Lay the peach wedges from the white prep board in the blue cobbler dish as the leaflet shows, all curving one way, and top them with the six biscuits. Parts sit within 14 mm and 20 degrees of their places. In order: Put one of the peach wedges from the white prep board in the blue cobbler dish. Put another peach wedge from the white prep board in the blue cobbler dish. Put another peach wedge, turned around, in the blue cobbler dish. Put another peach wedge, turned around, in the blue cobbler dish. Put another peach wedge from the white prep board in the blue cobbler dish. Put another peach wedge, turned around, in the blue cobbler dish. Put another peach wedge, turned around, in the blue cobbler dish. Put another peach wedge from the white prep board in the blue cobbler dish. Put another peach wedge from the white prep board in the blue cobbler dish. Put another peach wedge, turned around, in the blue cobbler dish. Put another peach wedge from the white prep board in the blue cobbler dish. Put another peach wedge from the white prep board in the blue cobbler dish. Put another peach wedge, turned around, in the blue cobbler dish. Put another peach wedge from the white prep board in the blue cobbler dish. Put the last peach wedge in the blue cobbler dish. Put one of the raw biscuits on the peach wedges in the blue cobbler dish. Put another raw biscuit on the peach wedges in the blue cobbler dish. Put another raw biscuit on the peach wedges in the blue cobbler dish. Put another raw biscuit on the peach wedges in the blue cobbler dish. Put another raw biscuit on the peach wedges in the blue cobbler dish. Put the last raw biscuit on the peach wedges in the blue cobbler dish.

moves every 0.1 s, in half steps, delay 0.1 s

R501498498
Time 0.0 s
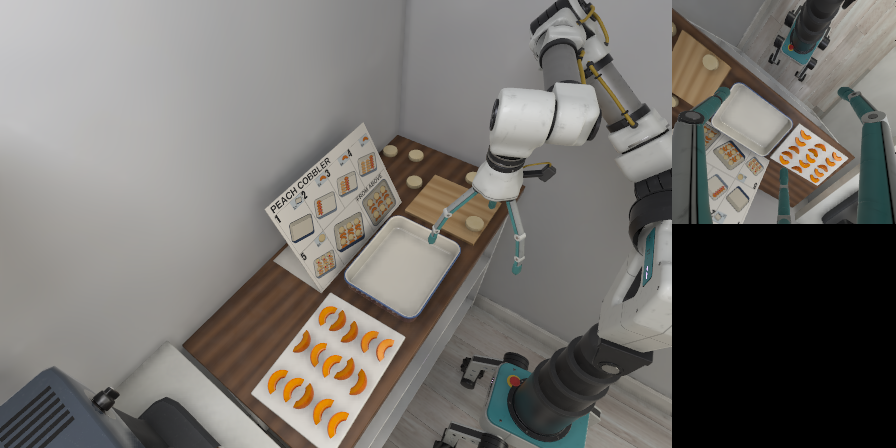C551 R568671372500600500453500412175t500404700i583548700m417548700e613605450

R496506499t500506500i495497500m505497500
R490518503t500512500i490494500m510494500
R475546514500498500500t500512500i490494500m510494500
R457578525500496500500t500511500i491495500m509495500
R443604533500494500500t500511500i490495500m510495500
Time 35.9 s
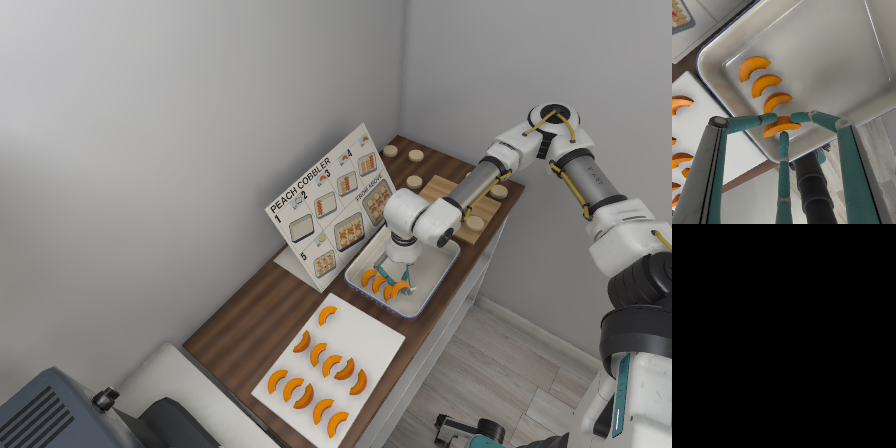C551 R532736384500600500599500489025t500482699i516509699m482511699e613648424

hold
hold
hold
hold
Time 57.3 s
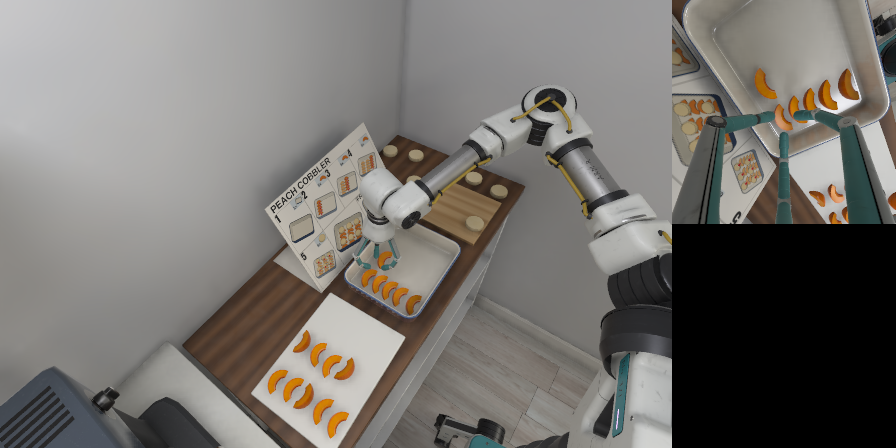C551 R516731396496600503486502401033t500478699i520512700m481511699e605635420

R449490334496604499500e392474451
R451496333494606500500e389476443
R451498333494608500500e391476436
R451498333496608499500e389480427
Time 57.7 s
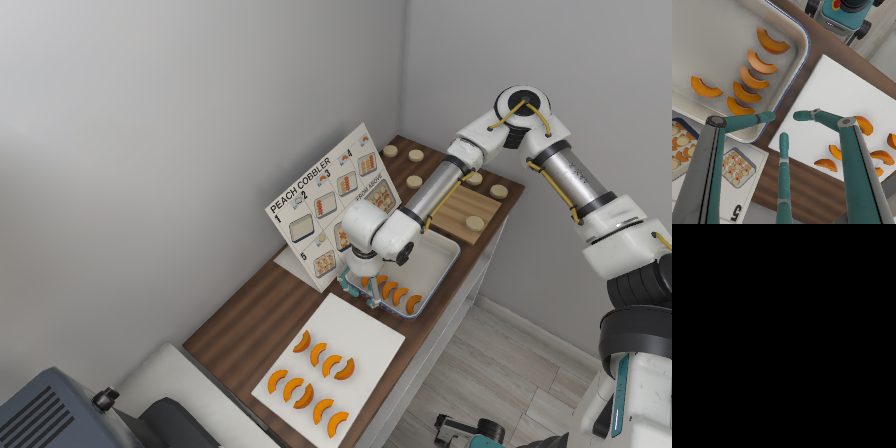C551 R508730374498600502441501419033t500477699i520512700m480512700e587629412

R451500333496606499500e390482418
R449502336496602499500e392488411
R455514347498590501500e401496411
R460526366498578501500e413506417
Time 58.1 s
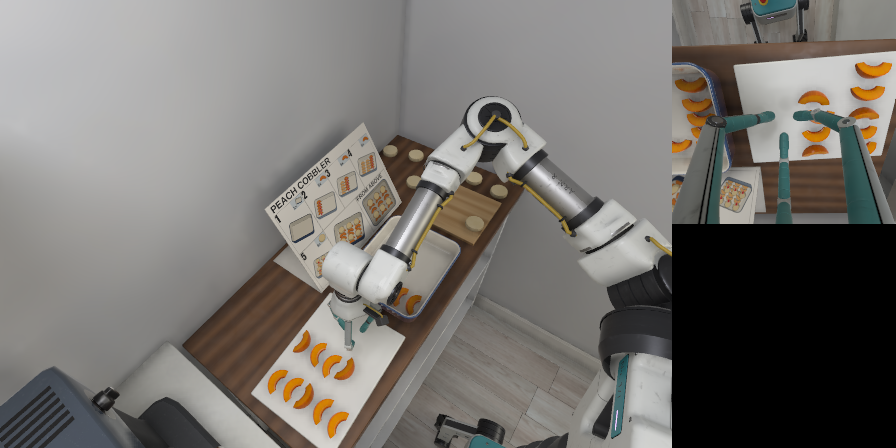C551 R499730345500600501404500470033t500477699i520512700m480512700e569626399

R474536404498558501500e436514440
R485538442498538501500
R494528473498522501500
hold
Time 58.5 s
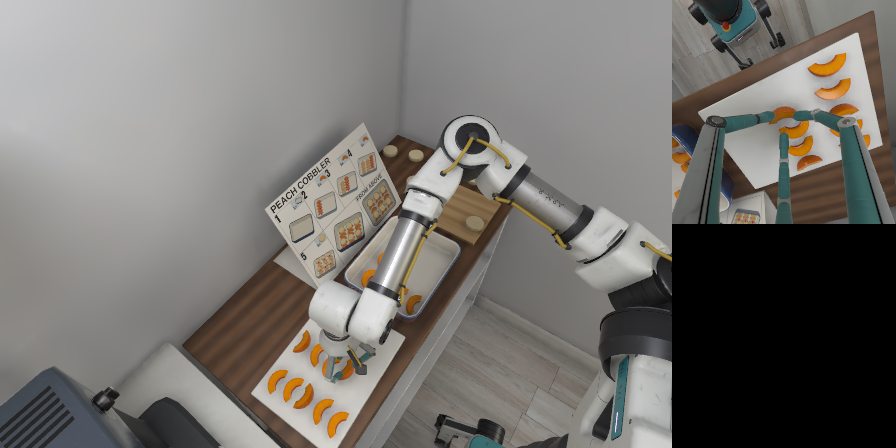C551 R495736330500600501400500501033t500477699i520512700m480512700e557627388

hold
hold
hold
R501518498t500497500i502501500m498501500
R501536498500498500500
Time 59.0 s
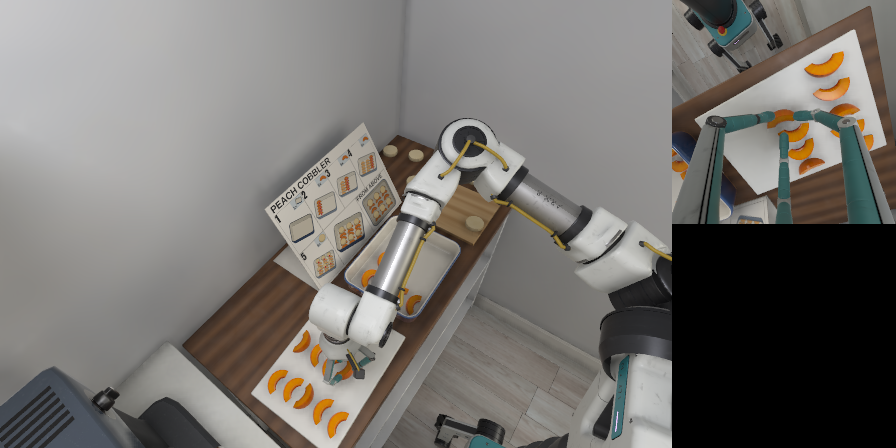C551 R495737329500600500400500504033t500477699i520512700m480512700e556628387

R501548498i502501500
R501546498
R501536498
R501526496
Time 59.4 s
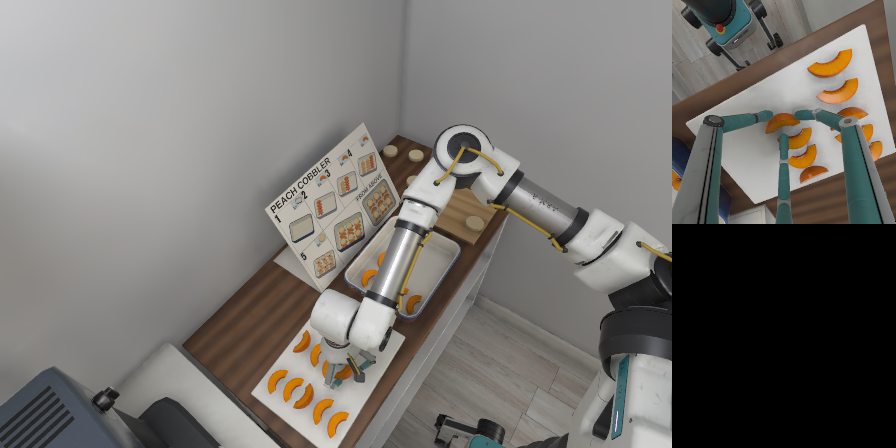C551 R495743329500600500400500504038t500475699i522513700m478513700e555632387

hold
hold
hold
Rt500502500i498499500m503499500
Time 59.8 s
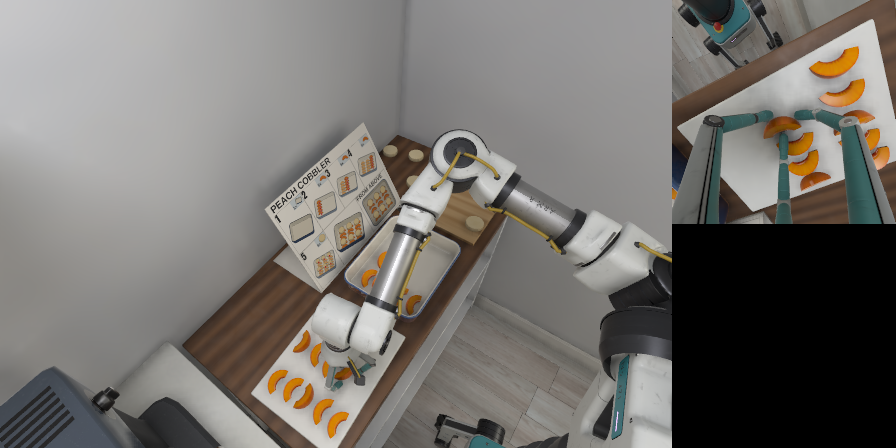C551 R495746329500600500400500503037t500475699i521512699m478512700e554634387

Rt500505500i496498500m505498500
hold
Rt500505500i496498500m504498500
Rt500499500i496498500m500501500
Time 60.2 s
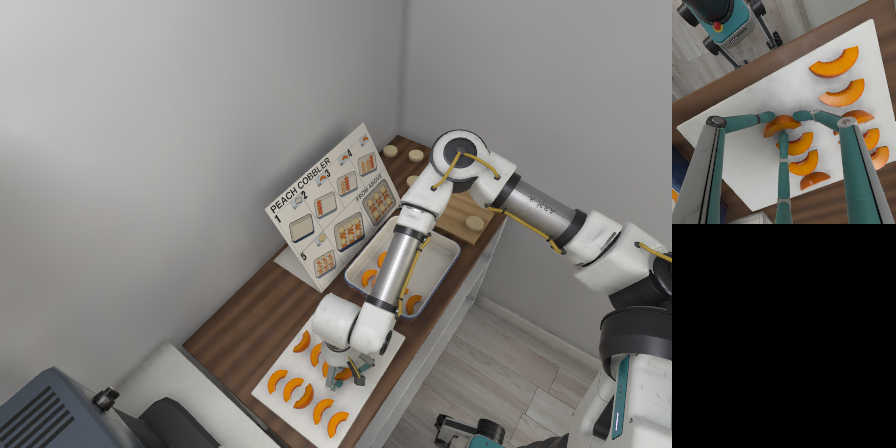C551 R495746329500600500400500503031t500478699i519511699m481511699e554634387

Rt500499500i496498500
Rt500502499i498499499m502499499
Rt500507498i495497498m507496498
R504498499500500500500
R504488499t500504499
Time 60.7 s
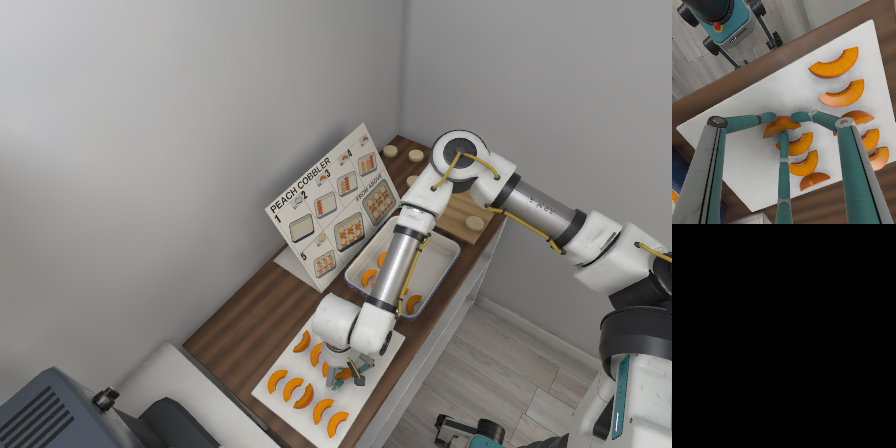C551 R495747329500600500400500503026t500480699i516509699m482511699e554634387

R503472503500498500500i495498499e512480507
R509442516500486500500i496499499
R517420535500472500500
R528418559500446500500
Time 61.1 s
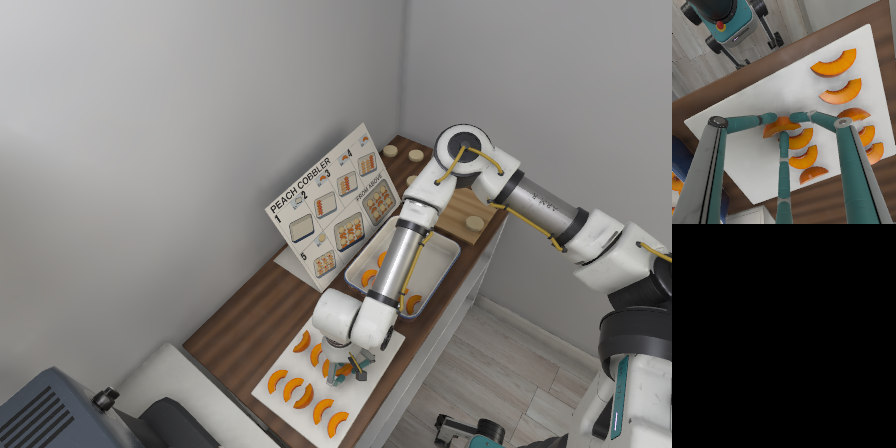C551 R495742330500600500400500500025t500481699i515508698m482511699e555631388

R536430581500422500500e576476567
R543450598500400500500e582490572
R548468605502386499500i497501500e587502574
R549482609502376499500e589514574
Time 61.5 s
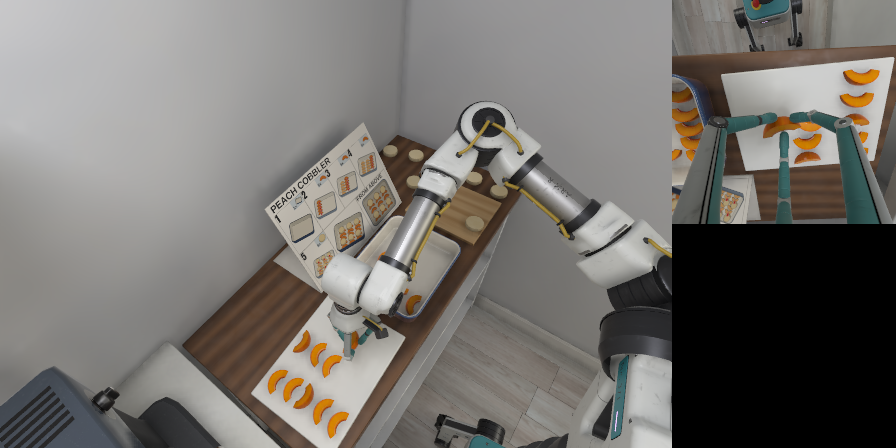C551 R500732341499600500406499466025t500481699i515508698m482511699e566626397

R549490611502370499500e590524571
R550494612502366499500e590526565
R552498612502362499500e593526560
R552498612502360499500e591530554
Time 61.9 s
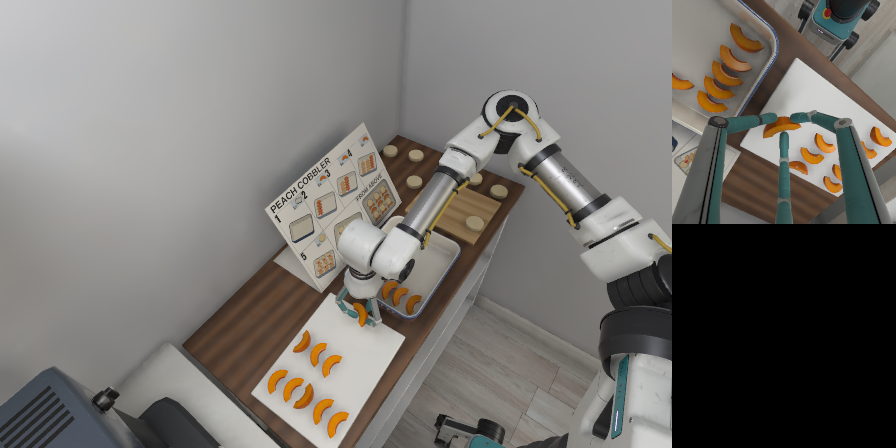C551 R508730362499600499457499410025t500482698i515509699m482511699e581629409

R552498612502358499500e594528549
R552498612502358499500e592530544
R550498612502358499500e590528538
R550498612502362499500e589526532
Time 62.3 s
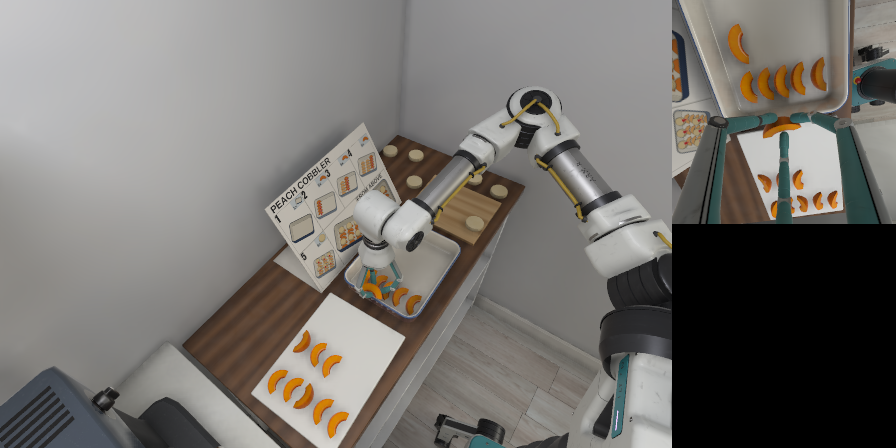C551 R516730380500600499532500405025t500482698i515509699m482511699e595633417

R550498612502364499500e588528528
R552504612502370499500e582530524
R549510609502378499500e579530520
R544528593502390499500e561532515
